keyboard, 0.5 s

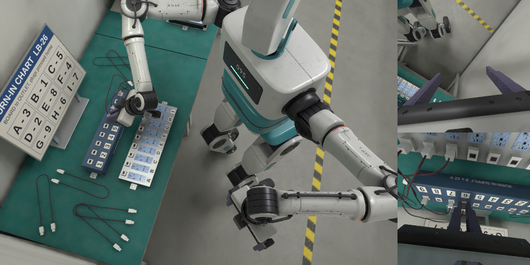R -317 1103 585, -63 75 18, -28 0 -96, 12. L 143 923 151, 0 100 0, 50 0 -87, 128. Base. Camera 1183, 2 91 42, 100 -2 0

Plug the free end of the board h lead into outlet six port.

R> r5 x12
